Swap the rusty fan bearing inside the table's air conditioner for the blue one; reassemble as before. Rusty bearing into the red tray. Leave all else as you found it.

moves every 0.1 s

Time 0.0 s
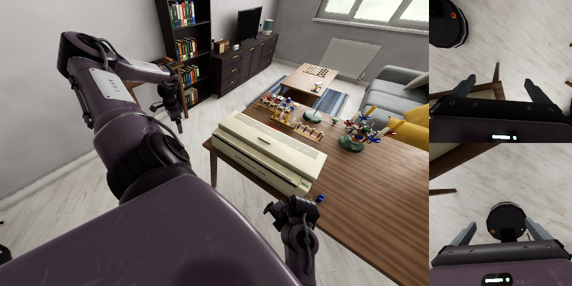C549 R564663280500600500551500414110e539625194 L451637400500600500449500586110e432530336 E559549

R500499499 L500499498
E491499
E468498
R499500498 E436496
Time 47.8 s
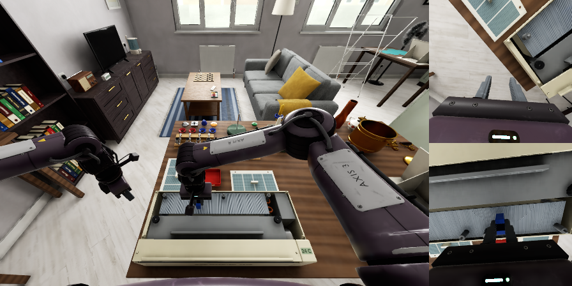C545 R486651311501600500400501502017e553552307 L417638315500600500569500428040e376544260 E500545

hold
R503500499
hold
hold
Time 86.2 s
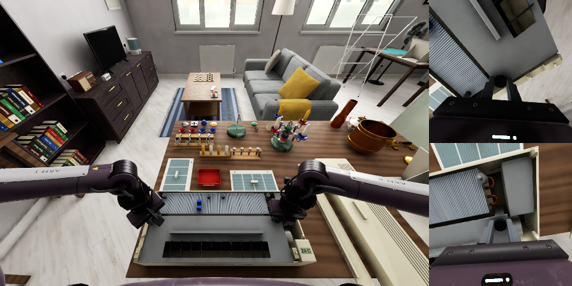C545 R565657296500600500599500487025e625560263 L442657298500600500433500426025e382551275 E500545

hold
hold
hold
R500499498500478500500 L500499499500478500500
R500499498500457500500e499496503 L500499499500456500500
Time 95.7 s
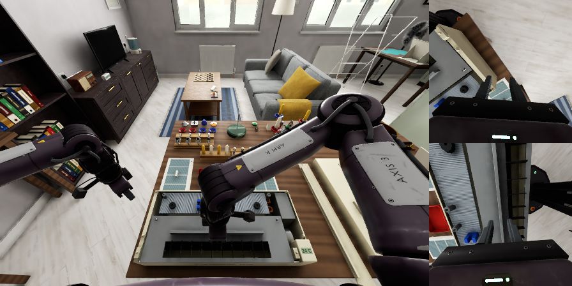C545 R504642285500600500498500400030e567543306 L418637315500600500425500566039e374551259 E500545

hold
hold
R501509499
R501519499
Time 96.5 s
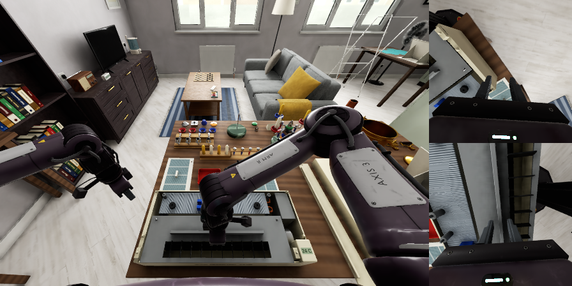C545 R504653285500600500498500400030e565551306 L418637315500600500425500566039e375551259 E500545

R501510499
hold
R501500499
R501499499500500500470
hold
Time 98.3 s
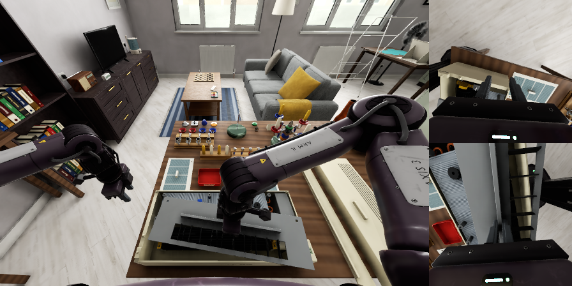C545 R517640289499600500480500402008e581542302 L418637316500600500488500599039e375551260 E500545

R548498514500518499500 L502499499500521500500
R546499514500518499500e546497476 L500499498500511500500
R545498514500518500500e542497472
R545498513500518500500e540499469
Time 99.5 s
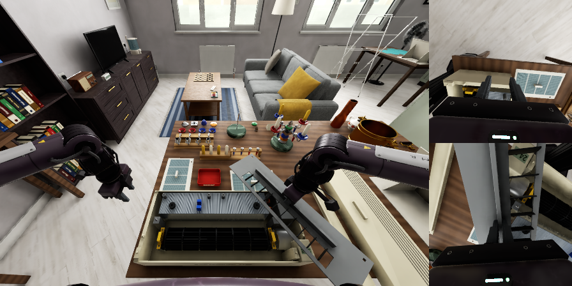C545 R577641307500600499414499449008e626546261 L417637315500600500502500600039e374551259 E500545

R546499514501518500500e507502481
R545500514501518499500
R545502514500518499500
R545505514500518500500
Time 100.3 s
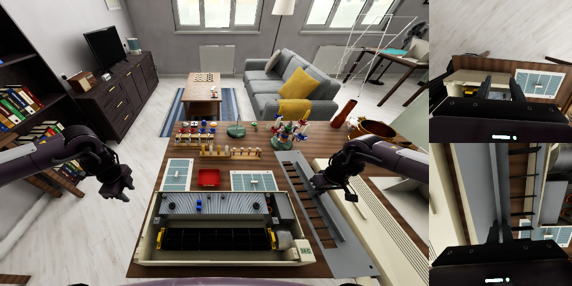C545 R613653319500600499400500497008e628550254 L417638315500600500502500600039e374551259 E500545

R510547503501505500500
R505549500
R503547500500501500500e491522519
R502539500500501500500e491520517
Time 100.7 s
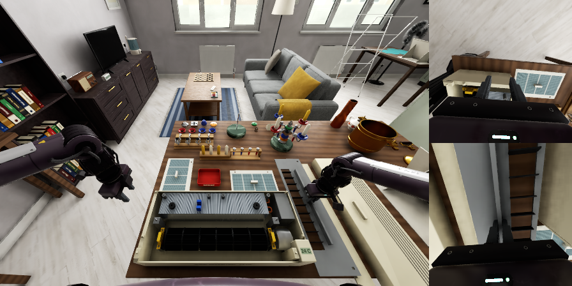C545 R616674319500600499400500501008e626556261 L417637315500600500502500600039e374550259 E500545

R500527499
R499512500
hold
hold
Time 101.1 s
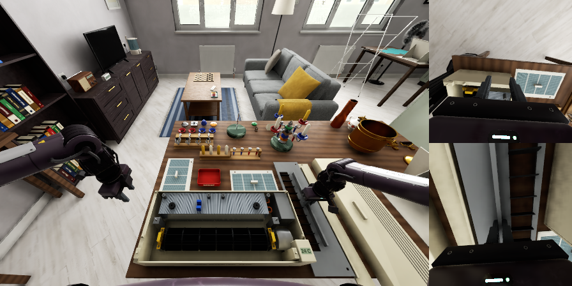C545 R616680320500600499400500501008e624560265 L417637315500600500502500600039e374550259 E500545

hold
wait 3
R498498499 L499500499
L498500499
hold
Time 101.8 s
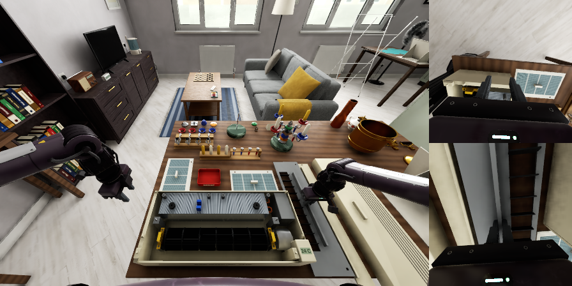C545 R616680320500600499400500501008e624560265 L417637315500600500502500600039e374551259 E500545

hold
hold
R499503498501501500500
R499509498
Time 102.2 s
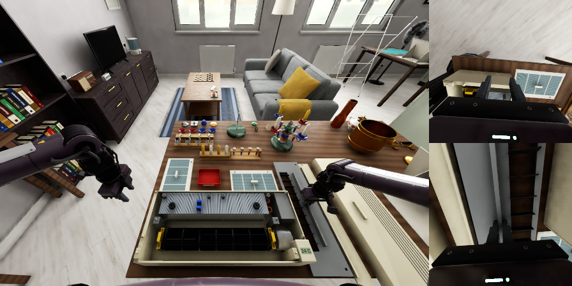C545 R616681319500600500400500502008e624560265 L417638315500600500502500600039e374551259 E500545

R500511498
R500511499500500499523
hold
R499500499500500500500
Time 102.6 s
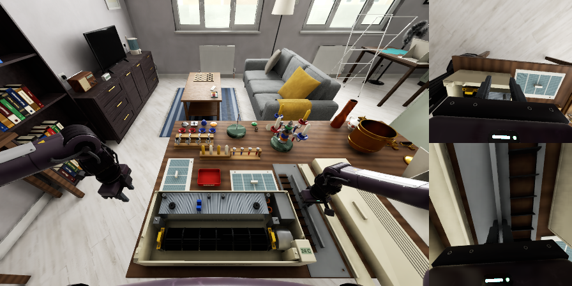C545 R616685319500600500400500502008e623562266 L417638315500600500502500600039e374551259 E500545

hold
R500500499
hold
R500499499
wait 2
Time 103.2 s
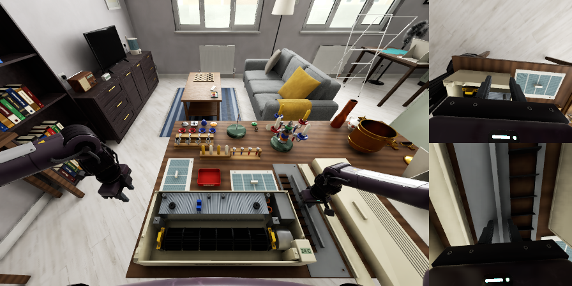C545 R616685319500600500400500502031e623563267 L417638315500600500502500600039e374551259 E500545

hold
R500488499 L508502491500500500503
R498475498500501500512 L516506482
R492463494500505500500 L525510473
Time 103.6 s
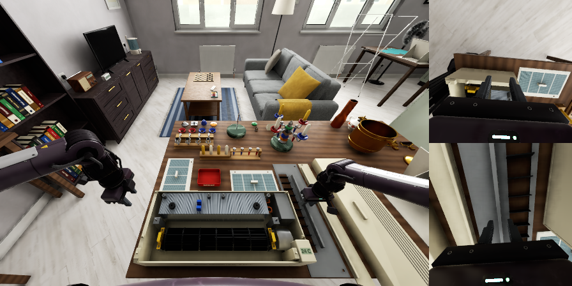C546 R615678319500600500400500504031e624560264 L422640310500600500502500600039e374551259 E500545

R485456489500508500500 L533512466
R478456484500512500500 L536513463
R472459480500516500500 L536514464
R469463479499518500500 L536514465
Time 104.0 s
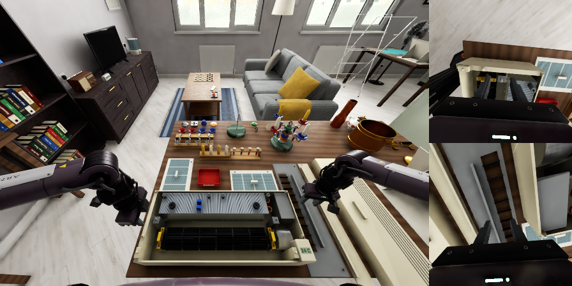C545 R605660312500600500403500524043e629555253 L437646295500600500502500600042e375553263 E500545

R468467478499518500500 L534514466e510505525
R467476477500518500500 L527514473
R467486477500518500500 L518512481
R467492477499519500500 L508507489
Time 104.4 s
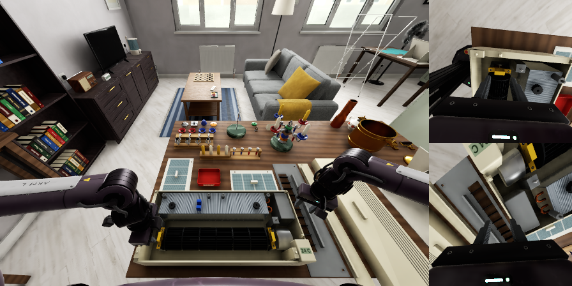C545 R591651303500600500413500549043e630554247 L448651284500600500502500600042e380556272 E500545

R467494477499519500500 L501502496
R466495478500518500500
R466496477500519500500e498498512
R467496477500519500500e496498516 L500500500
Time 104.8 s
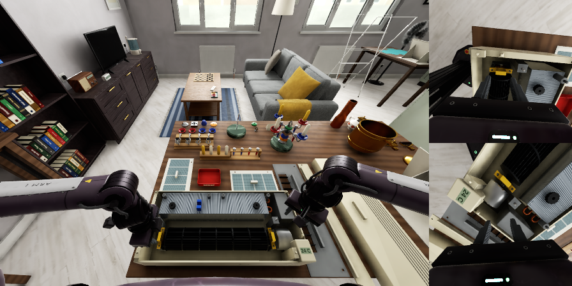C545 R576649294501600500431500572043e630554250 L448652284500600500502500600042e380557272 E500545

R468497478500519501500e494499517
R468501478500518501500
R469504478500518500500
R474507482500515500500
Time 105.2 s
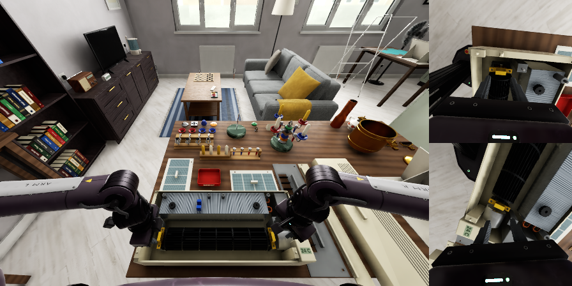C545 R564649286500600500450500586043e627555259 L448652284500600500502500600042e380557273 E500545

R481508487500512500500
R490505493500512500500
R497501497500514500500
R501500499500520501500
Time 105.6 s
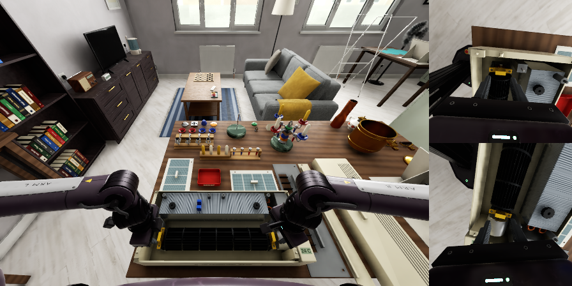C545 R559652282501600500471500596043e624556265 L448652284500600500502500600042e380557272 E500545

R501500499500525501500
R500499499500523500500
R500499500500517500500
R500500500500509500500
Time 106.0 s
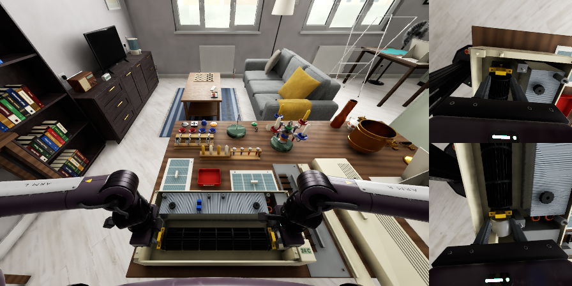C545 R559652283500600500501500600043e625557264 L448652284500600500502500600042e380557273 E500545

R500500499
hold
hold
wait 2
R500508499e498500504 L500509499
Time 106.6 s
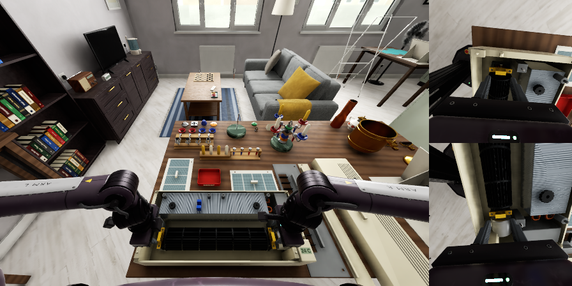C545 R559652283500600500502500600043e625557264 L448652285500600500502500600042e380557273 E500545

R500518499e495503507 L500518499
R500524500 L500524499
R500526500 L500525500501500500500
R500523499 L500523499
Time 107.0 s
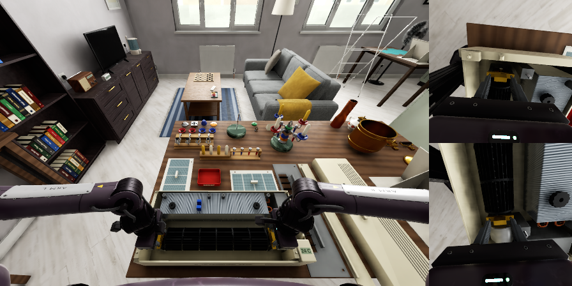C545 R559662283500600500502500600043e623560266 L448662284500600500502500600042e382561274 E500545

R500518498 L500518499
R500510499 L499510499
L500503499
L500500499
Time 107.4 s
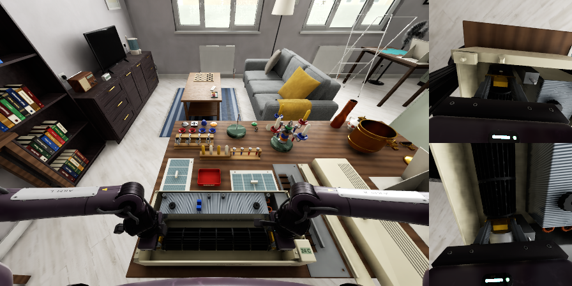C545 R559667283500600500502500600043e622562267 L448667284500600500502500600042e382563275 E500545

R500499499500500500460 L500499499500500500460
R500499499500500500460 L500499499500500500460
R500499500500500500460 L500500499500500500460
hold
L500499499500500500467
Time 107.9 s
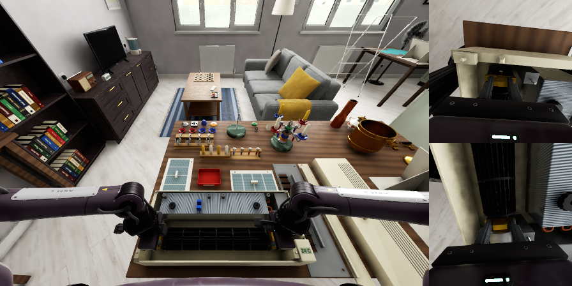C545 R559667283500600500502500600033e622562267 L448667284500600500502500600029e382564275 E500545

R500500499500500500467
hold
hold
R500500500501500500500
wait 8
R500494500 L500493499
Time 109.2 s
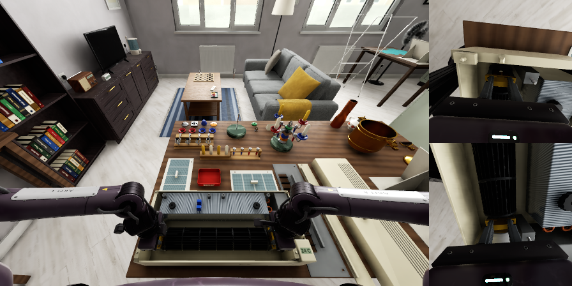C545 R559667282500600500502500600029e623562267 L448667284500600500502500600029e382563275 E500545

R500486500 L500485499
R499469500 L500470499
R497460501 L502462501e497483500
R489460511 L509461512e506481513
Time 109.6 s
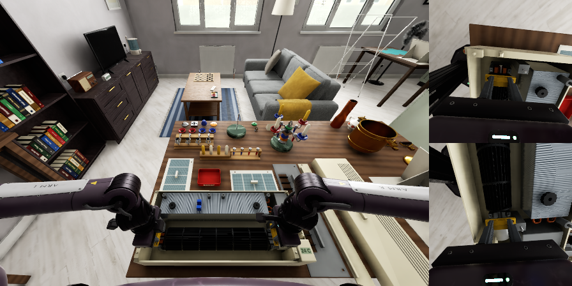C545 R558653284500600501502499600029e624558266 L449653286500600501502499600029e381559274 E500545

R480466522e483484530 L518465524e517479527
R472475533e472479543 L525475534e526479536
R467483538e465476545 L529483539e531477536
R466488539e462478540 L530488539e533480533
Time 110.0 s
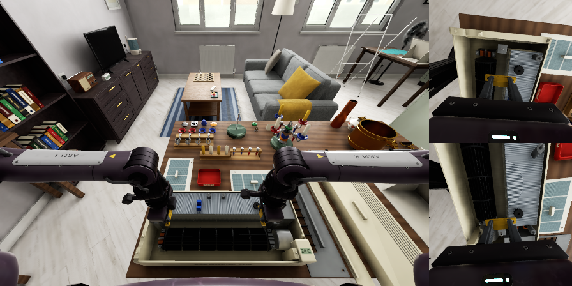C546 R545643299501600500502500600029e613549281 L460643300499600500502500600029e391549286 E500545

R467491537e464486533 L529490538e534486528
R468501534 L527501534
R473513529 L523514529
R484521517500500500500 L514522517
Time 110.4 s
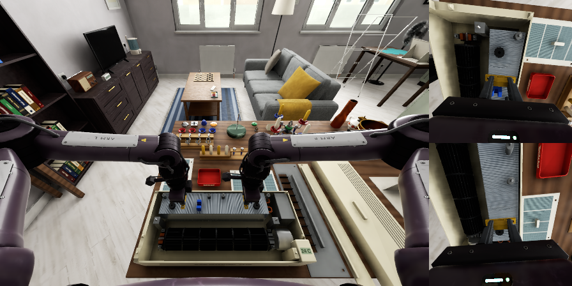C545 R534645312500600500502500600029e599547294 L470645313499600500502500600029e405547297 E500545

R494523506 L505522506
R500515499 L500514499
hold
hold
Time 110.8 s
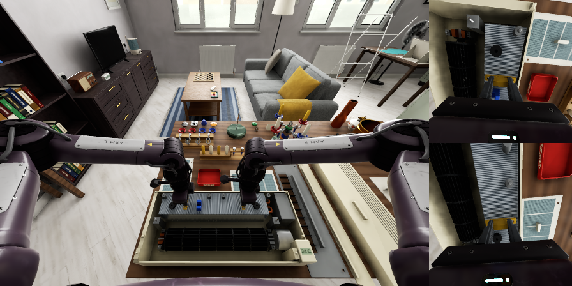C546 R532651314501600500502500600029e596551296 L472651315500600500502500600029e407551298 E500545

hold
hold
hold
hold
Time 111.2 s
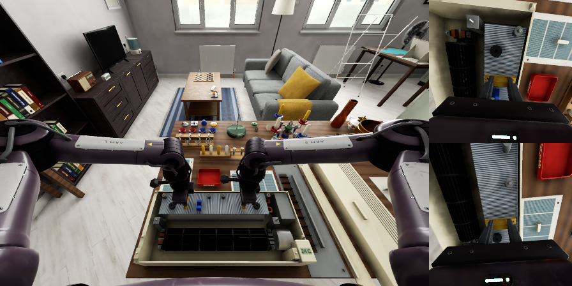C546 R532651314501600500502500600029e596551295 L472651315500600500502500600029e407551298 E500545

R499505498 L500505499
R499511499 L500511499
R500513499 L500513499
R501511499500500500513 L500511500501500500513
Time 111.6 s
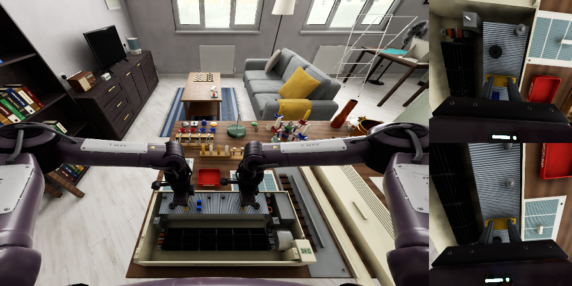C546 R532656314501600500502500600029e595553296 L472656315500600500502500600029e408553299 E500545

R500506499 L500506499
R500502499 L500502498500500500500
hold
R500500499
